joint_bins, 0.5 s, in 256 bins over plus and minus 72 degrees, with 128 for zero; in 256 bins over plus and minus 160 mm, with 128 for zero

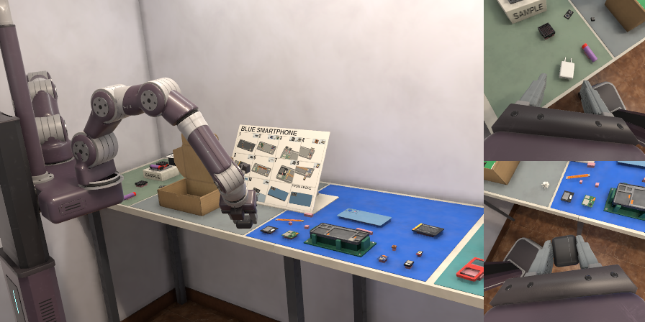R joints 68 38 34 74 -134 -59 -141, 337 -500 144, 49 42 -76, 64 -77 -1, 45. L joints 73 42 28 93 -120 -47 -157, 294 477 99, 56 -34 -76, -51 -86 1, 66. Torso joints 808. Base. Camera -495 -1605 716, 58 76 -28, 77 -62 -10

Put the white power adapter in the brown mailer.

128 128 128 128 128 128 128 94 115 137 137 121 151 135 116 180 128 128 128 128
